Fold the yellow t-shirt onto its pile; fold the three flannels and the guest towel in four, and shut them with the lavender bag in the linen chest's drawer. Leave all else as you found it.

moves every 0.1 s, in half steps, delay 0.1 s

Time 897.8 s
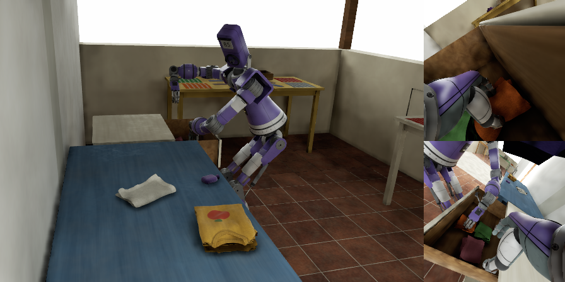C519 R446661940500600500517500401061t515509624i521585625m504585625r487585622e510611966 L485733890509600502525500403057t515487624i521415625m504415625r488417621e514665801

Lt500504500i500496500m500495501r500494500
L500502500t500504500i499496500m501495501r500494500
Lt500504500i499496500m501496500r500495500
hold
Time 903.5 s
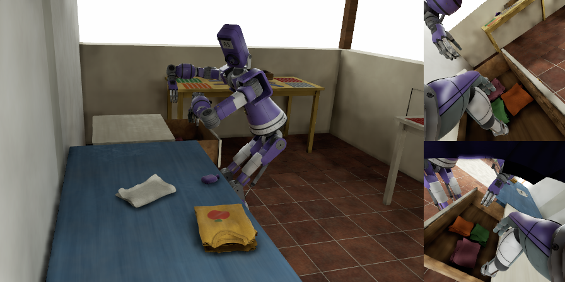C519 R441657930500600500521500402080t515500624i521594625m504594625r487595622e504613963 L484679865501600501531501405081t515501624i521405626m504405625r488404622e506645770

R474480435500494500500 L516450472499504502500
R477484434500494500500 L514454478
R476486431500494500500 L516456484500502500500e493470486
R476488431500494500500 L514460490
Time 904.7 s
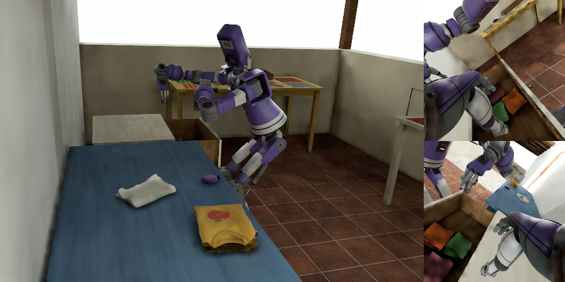C519 R429651894500600500530500405080t515499624i521594625m504594625r487595622e483618945 L492659859500600500528500404081t515501624i521405626m504405625r488404622e503635765

hold
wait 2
B500502500
B501507500
R501500498500498500500 L501500498 B501512500
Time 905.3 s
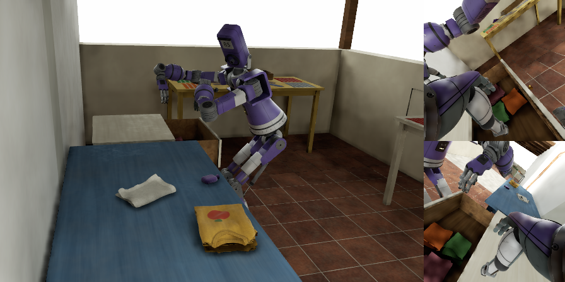C519 R429651894500600500530500405080t515499624i521594625m504594625r487595622e483618944 L493659859500600500528500404081t515501624i521405626m504405625r488404622e503635765

B501516500
B502520500
B503525500
B503529501
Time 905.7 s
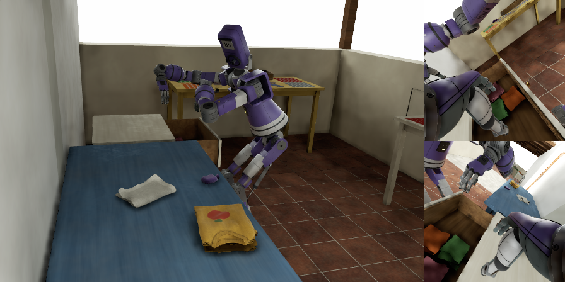C519 R431651887500600500531500405080t515499624i521594625m504594625r487595622e484618935 L494659852500600500528500404081t515501624i521405626m504405625r488404622e505635756

B503531501
B503534501
B503536500
B503537500
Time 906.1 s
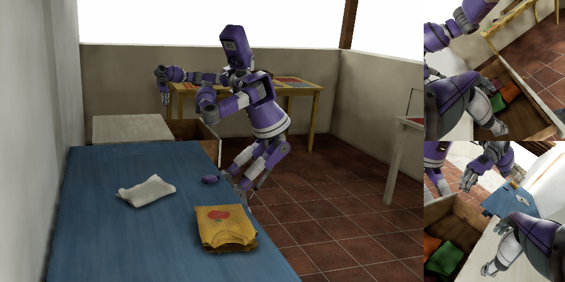C519 R433651873500600500531500405080t515499624i521594625m504594625r487595622e486618921 L496659838500600500528500404081t515501624i521405626m504405625r488404622e507635742

B503539500
B503539501
B504538501
B504537500
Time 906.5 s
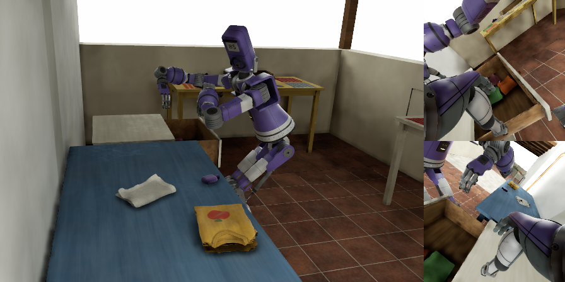C519 R436651856500600500531500405080t515499624i521594625m504594625r487595622e489618905 L499659821500600500528500404081t515501624i521405626m504405625r488404622e510635725

B503534500
B503532500
B503531501
B502527500
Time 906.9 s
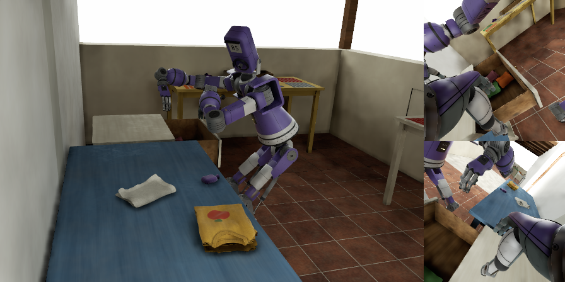C519 R438651842500600500531500405080t515499624i521594625m504594625r487595622e491618891 L501659807500600500528500404081t515501624i521405626m504405625r488404622e513635711

B502524500
B502520500
B502515501
B501510500
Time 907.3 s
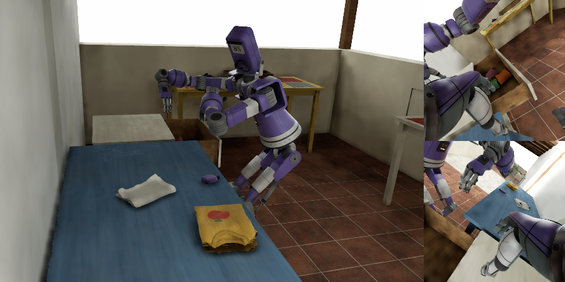C519 R439651832500600500531500405080t515499624i521594625m504594625r487595622e493618882 L503659797500600500528500404081t515501624i521405626m504405625r488404622e514635703

B500505500
B500502500
B501503502
B503506503
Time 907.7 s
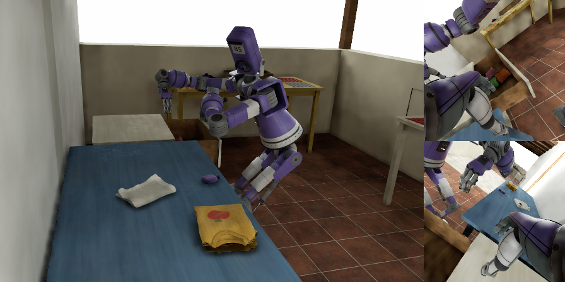C519 R440651830500600500531500405080t515499624i521594625m504594625r487595622e493618880 L503659795500600500528500404081t515501624i521405626m504405625r488404622e514635701

B505509504
B507512506
B508515508
B510518509
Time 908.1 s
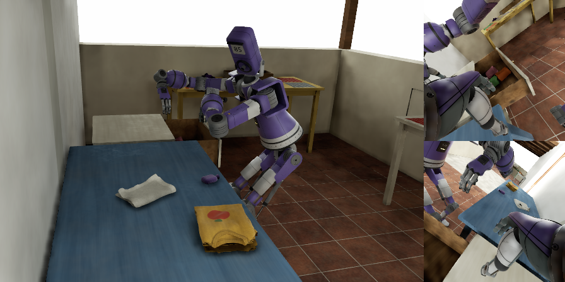C519 R438651824500600500533500405080t515499624i521594625m504594625r487595622e491618876 L502659791500600500529500404081t515501624i521405626m504405625r488404622e515635697

B511521510
B513524511
B514527513
B515529514
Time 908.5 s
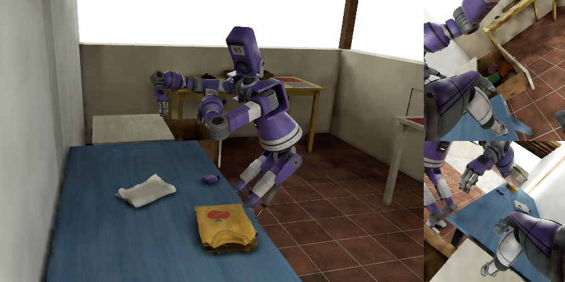C519 R435651811500600500535500406080t515499624i521594625m504594625r487595622e486618863 L500659779500600500532500405081t515501624i521405626m504405625r488404622e515635685

B516531515
B517533516
B517534517
B518536518
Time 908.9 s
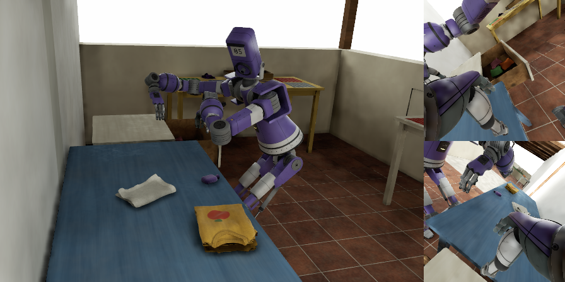C519 R431651787500600500540500408080t515499624i521594625m504594625r487595622e479618839 L497659758500600500537500407081t515501624i521405626m504405625r488404622e517635663

B520538519
B521539519
B520539519
B521540520
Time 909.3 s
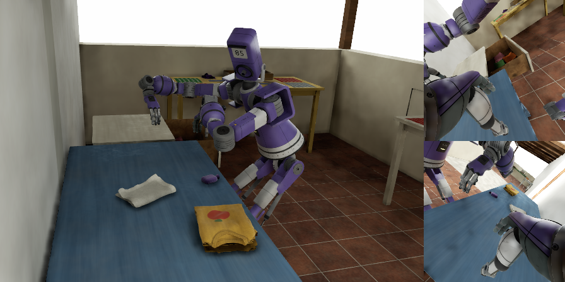C519 R427651760500600500545500411080t515499624i521594625m504594625r487595622e472618816 L495659735500600500542500409081t515501624i521405626m504405625r488404622e521635642

B521541520
B521541520
B521541520
B521540520
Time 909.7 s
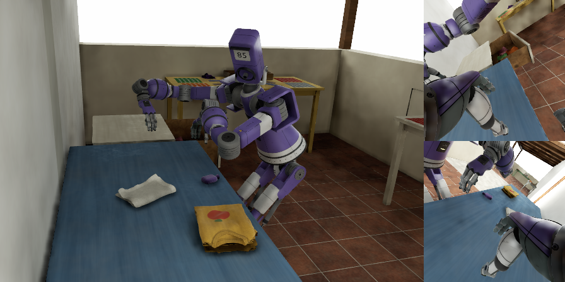C519 R426651732500600500550500414080t515499624i521594625m504594625r487595622e467618790 L495659711500600500547500412081t515501624i521405626m504405625r488404622e526635619

B521540520
B520539519
B519538518
B519537518
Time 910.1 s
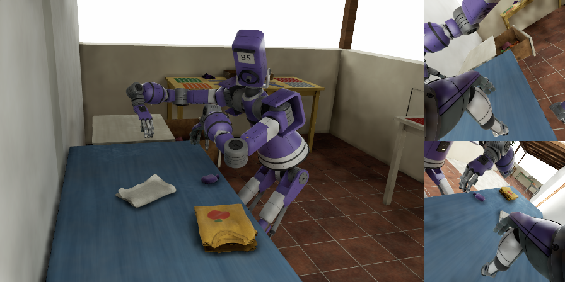C519 R425651704500600500555500417080t515499624i521594625m504594625r487595622e463618765 L496659688500600500552500415081t515501624i521405626m504405625r488404622e532635598

B519536518
B518534517
B517532516
B515530514
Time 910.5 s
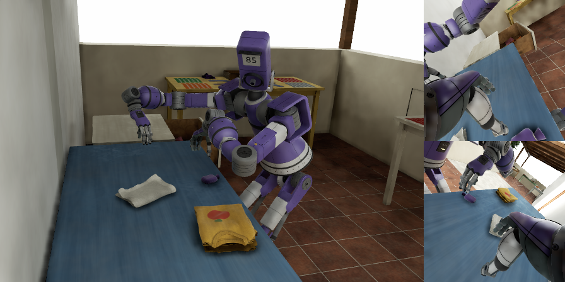C519 R426651683500600500559500419080t515499624i521594625m504594625r487595622e461618748 L497659669500600500556500417081t515501624i521405626m504405625r488404622e537635583

B514527513
B513525512
B512523512
B510520510
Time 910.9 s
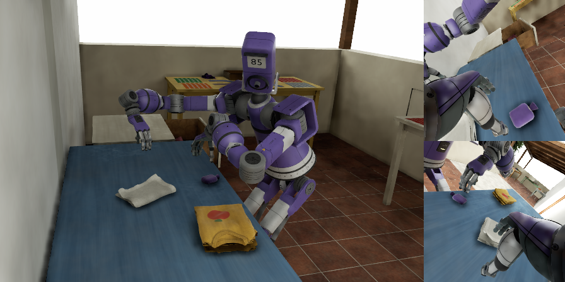C519 R428651664500600500562500422080t515499624i521594625m504594625r487595622e461618730 L499659653500600500559500420081t515501624i521405626m504405625r488404622e542635569

B509516508
B508514507
B506511505
B504508504
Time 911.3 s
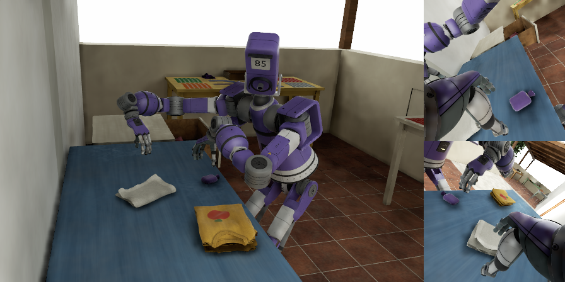C519 R429651650500600500564500423080t515499624i521594625m504594625r487595622e460618717 L501659642500600500562500421081t515501624i521405626m504405625r488404622e547635558

B502504502
hold
hold
hold
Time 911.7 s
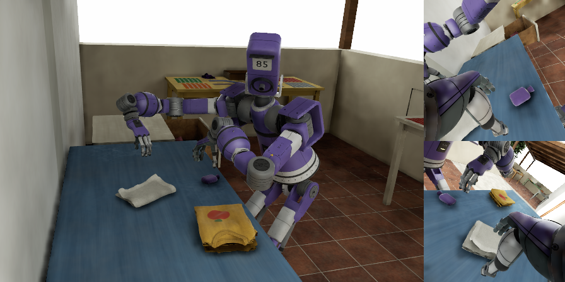C519 R430651648500600500565500424080t515499624i521594625m504594625r487595622e460618715 L502659640500600500562500422081t515501624i521405626m504405625r488404622e547635557

hold
R504506486500498500500t500503500i500498500m500499500 L502506508t500499500m500501500r500501500
R511516473500496500500t500505500i500497500r500497500 L504512519
R517526456500494500500t501512501i500493501m500497500 L507520529
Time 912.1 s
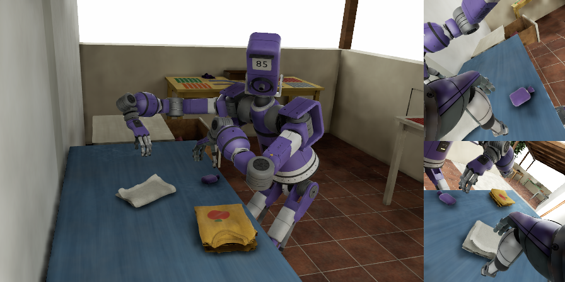C519 R430652646500600500565500424078t515501624i521593625m504594625r487595622e460619713 L502660641500600500562500422081t515501624i521405626m504405625r488405622e546636558

R521532447500494500500t500501500i500499500 L507526536
R523536441500494500500 L509532540
R524538439500492500500t500495500 L509536540500502500500
R522538442 L509536537
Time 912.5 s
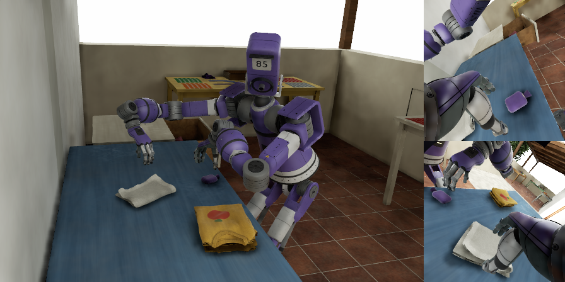C519 R435659635500600500569500427072t515504624i521591625m504592625r487592622e459623705 L504666648500600500562500421080t515501624i521405626m504406625r488405622e543640563

R518538452500494500500 L508536532
R514536464 L508534524
R512536472499496502500 L507536519
R509534479 L504534512
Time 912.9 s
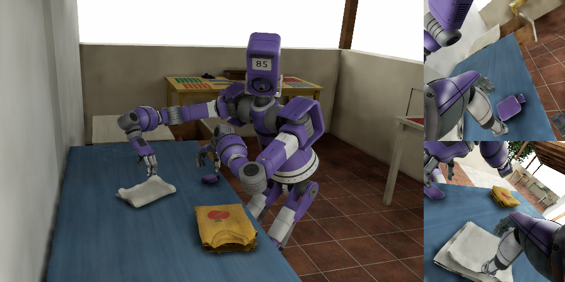C519 R438667625500600501571500430074t515502624i521591625m504592625r487592622e459627699 L505673655500600500561500421080t515501624i521405626m504406625r488405622e543646567

R507534483e501508488 L502536511
R504532486500498500500 L503534509
R503530488 L504534508
R504528491 L504530505
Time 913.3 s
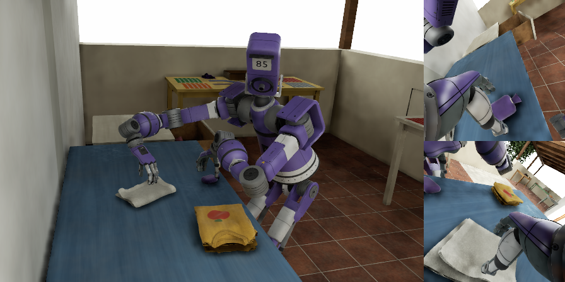C519 R439674622500600500573500431074t515502624i521591625m504592625r487592622e459629696 L506681657500600500561500421080t515501624i521405626m504406625r488405622e545650569

R504524493 L502528504
R502520497 L501522503
R498512499 L500514500
R500506500 L500508500
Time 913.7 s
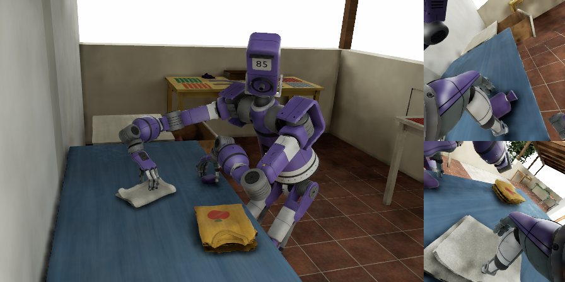C519 R440679621500600500573500431074t515502624i521591625m504592625r487592622e460631695 L506686658500600500561500421080t515501624i521405626m504406625r488405622e547652569

R500502500
hold
hold
Lt500496500i500501500m500503500r500502500
Lt500494500i500504500m500505500r500505500
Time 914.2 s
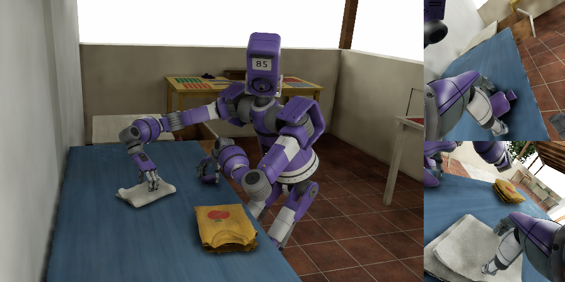C519 R440679621500600500573500431074t515502624i521591625m504592625r487592622e460631695 L506687658500600500561500421080t515500624i521405626m504406625r488405622e547652569

Lt500494500
Lt500496500i500504500m500505500r500505500
Li500504500
Li500504500
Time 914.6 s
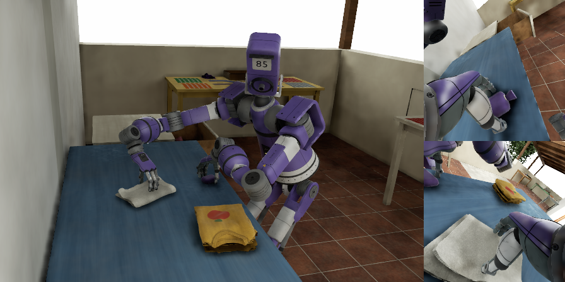C519 R440679620500600500573500431074t515502624i521591625m504592625r487592622e460631695 L506687658500600500561500421068t515494624i521410626m504412625r488411622e547652569

Lt500495500i500501500r500505500
Lt500498500i500501500m500502500r500502500
Lt500495500i500504500m500505500r500505500
Li500504500
Li500504500
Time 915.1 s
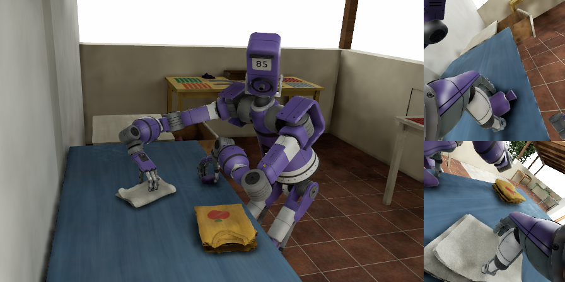C519 R440679620500600500573500431074t515502624i521591625m504592625r487592622e460631695 L506687658500600500561500421059t515490624i521415626m504416625r488416622e547652569

Lt500497500i500501500
Lt500493500i500503500m500502500r500505500
Lt500496500i500504500m500505500
Lt500497500i500505500
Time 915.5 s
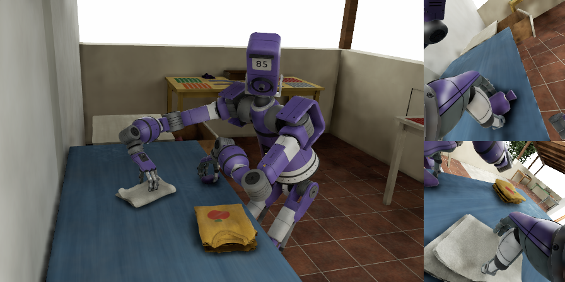C519 R440679621500600500573500431074t515502624i521591625m504592625r487592622e460631695 L506687658500600500561500421051t515485624i521418626m504419625r488420622e547652569

Lt499500500i500501500m501500500r500503500
Lt500495500i500502500m500500499r500503500
Lt500489498i500504499m500501499
Lt501487498i500506499m500503499
hold
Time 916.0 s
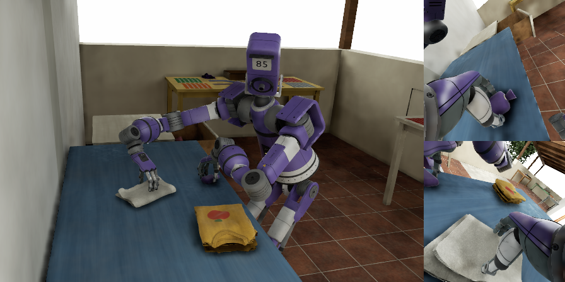C519 R440679621500600500573500431074t515502624i521591625m504592625r487592622e460631695 L506687658500600500561500421046t516482624i521421625m504421625r488422622e547652569

Lt500488498i500508499m500505499r500503499
hold
Lt499488498
Lm500504500
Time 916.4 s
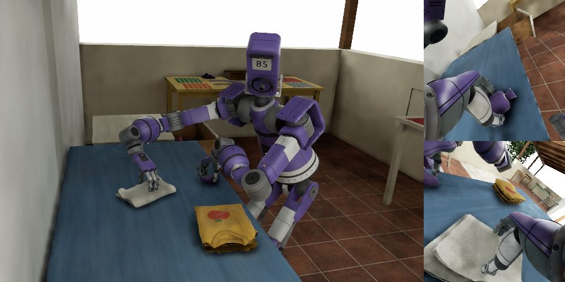C519 R440679621500600500573500431074t515502624i521591625m504592625r487592622e460631695 L506687658500600500561500421045t516482624i521422625m504422625r488423622e547652569

hold
hold
R500502500
R500506500
R500510500
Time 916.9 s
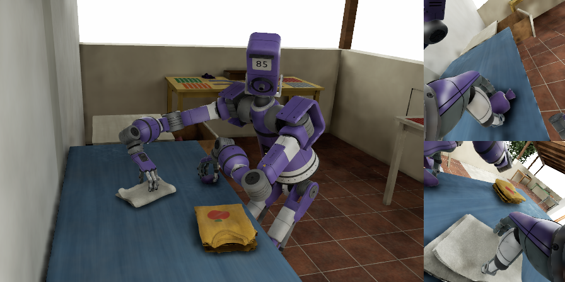C519 R440680621500600500573500431074t515502624i521591625m504592625r487592622e460631695 L506687658500600500561500421045t516482624i521422625m504422625r488423621e547652569

R500510500
R500510500
R500510500
R500510500
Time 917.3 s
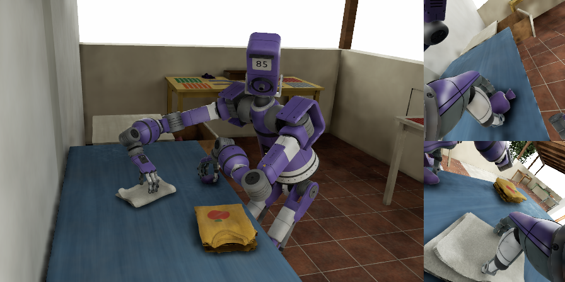C519 R440682621500600500573500431074t515502624i521591625m504592625r487592622e460632695 L506687658500600500561500421045t516482624i521422625m504422625r488423621e547652569

R500510500
R500510500
R500510500
R500510500
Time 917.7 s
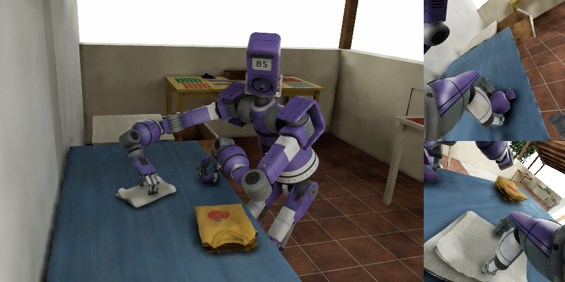C519 R440684621500600500573500431074t515502624i521591625m504592625r487592622e460633695 L506687658500600500561500421045t516482624i521422625m504422625r488423621e547652569

R500510500
R500510500
R500510500
hold
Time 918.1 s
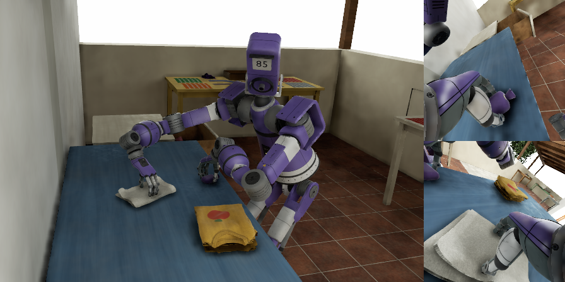C519 R440685620500600500573500431074t515502624i521591625m504592625r487592622e461634694 L507687658500600500561500421045t516482624i521422625m504422625r488423621e547652569

hold
R500508500
R500510500m500500501 Lt498487498
Ri499500501
Rt499501500
Rr500500499
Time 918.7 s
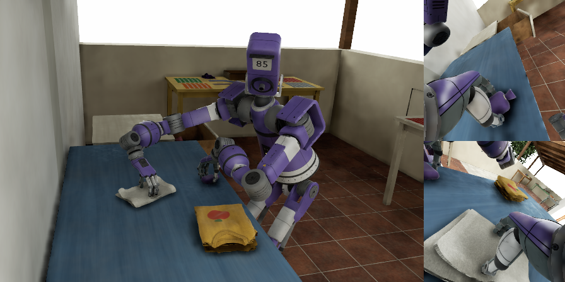C519 R440685620500600500573500431074t515502624i521591626m504591626r487592622e461634694 L507687658500600500561500421046t515483624i521422625m504422625r488423621e547652569

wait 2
R500510500t499502500i500501499
Rt500503500i500499499m500498500r500498501
Rt500513500i500497500m500496499r500495501
Rt501526499i500489501m500492499
R499510502t501531497i499485500m500490499r500495500
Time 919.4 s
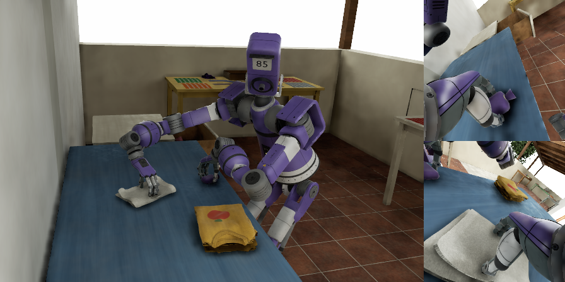C519 R440685620500600500573500431068t515506624i521590625m504589625r487589622e461634694 L507687658500600500561500421046t515483624i521422625m504422625r488423621e547652569

Rt502528495i499483499m500489499r500494500
Rt501514497i500487498m500489500r500490500
R501510503t500504499i500492499m500493500r500493500
Rt499492502i500499500m500499501r500498500 Lt500487498i500506500
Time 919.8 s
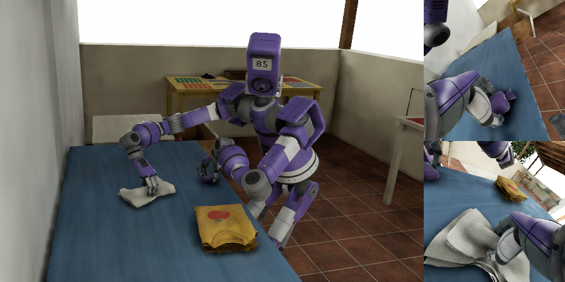C519 R440686620500600500573500431031t516531622i521576625m504578624r487580622e461634694 L507687658500600500561500421046t515483624i521422625m504422625r488423621e547652569

Rt499483503i500506501m500505501r500504500
Rt499480502i500507500m500507501r500505500
Rt499481501i501508500m500507501r500505500
Rt500485500i501507500m500506501
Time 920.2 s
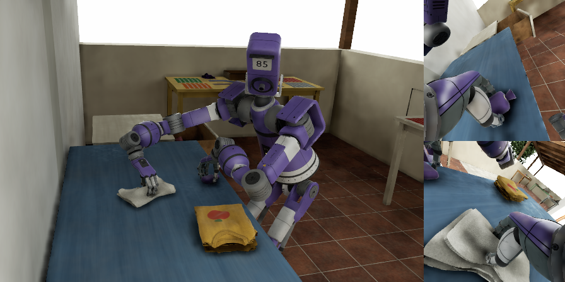C519 R440685620500600499573500431048t515517624i520580625m504581625r488583622e461634694 L507687658500600500561500421046t515483624i521422626m504422625r488423621e547652569

Rt500488500r500502500
Ri500504500m500504500
Rt500506500i500498500m500499500r500495500
Rt501521499i500490500m500495500r500493500
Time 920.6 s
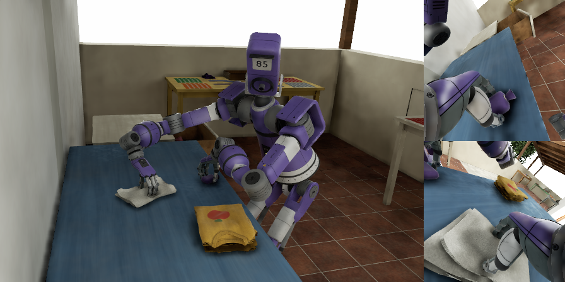C519 R440685620500600500573500431063t515506624i521584625m504584625r487585622e461634694 L507686658500600500561500421046t515482624i521422626m504422625r488423621e547652569

Rt502533495i500484498m500492499
R499512502t503534493i499482498m500491499r500496500
Rt502526493i499483497m500490499r500493500
Rt501510498i500488499r500491500
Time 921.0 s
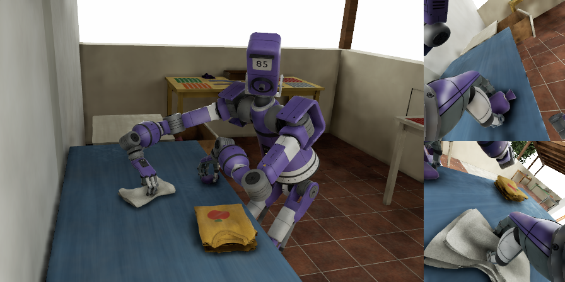C519 R440686620500600500573500431029t516531622i521574624m504577624r488579622e461634694 L507687658500600500561500421046t515482624i521422626m504422625r488423621e547652569

Rt500506499i500491499m500494500r500493500 Lt501487498m500505499r500502500
Rt500498501i500496499m500498500r500498500
Rt499489502i500502500m500501501r500502500
Rt499486502i500503500m500502501
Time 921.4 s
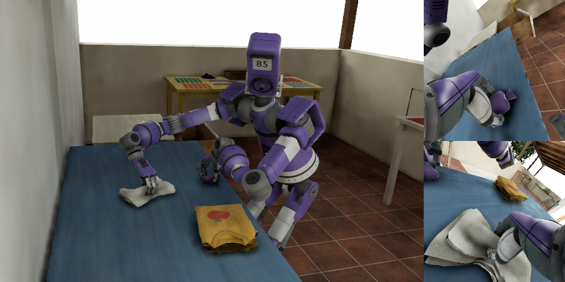C519 R440686620500600499573500431026t516531622i521572625m504573624r487573622e461634694 L507686658500600500561500421046t515483624i521422626m504422625r487423622e547652569

Rt499486502i500503501m500502501r500502499
Rt499488502i500503501m500502501r500502499
Rt499501500i500500501m500500501r500496500
Rt501515498i500493499m500497500r500494500
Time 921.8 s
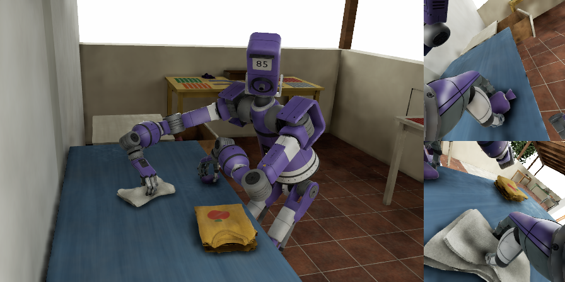C519 R440686620500600500573500431039t515519624i521573625m504574625r487575621e461634694 L507686658500600500561500421046t515483624i521422626m504422625r487423622e547652569

Rt502527493i500487497m500493498
Rt503531491i500484496m500492498
R501510503t502525491i500484496m500492498r500496500
Rt502522492m500492498r500496500
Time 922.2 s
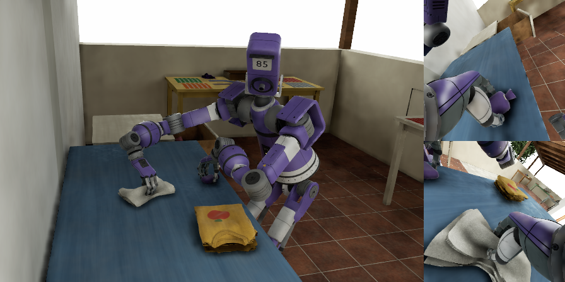C519 R440686620500600500573500431022t516533622i521569625m504570624r487571621e461634694 L507687658500600500561500421046t515483624i521422626m504422625r487423622e547652569

R501510503t502522492i499484496m500492499r500495500
Rt502523491m500492498r500495500
R501512503t502524491i499483495m501491498r500495500
Ri500483495m501491498r500495499
Rt502525490r500495499
Ri500483495m500491498r500495499
R499510504i500482495
Rm500491497r501494498
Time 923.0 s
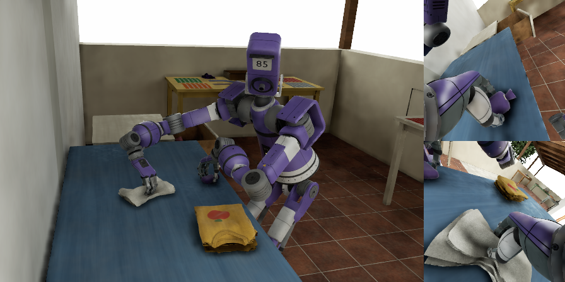C519 R440686620500600499573500431018t516534623i521566625m504567625r487566622e461634694 L507687658500600500561500421046t515483624i521422626m504422625r487423622e547652569

Rt502526489r501494498
Ri499482494m501491497
hold
R499512502
Rm500491497
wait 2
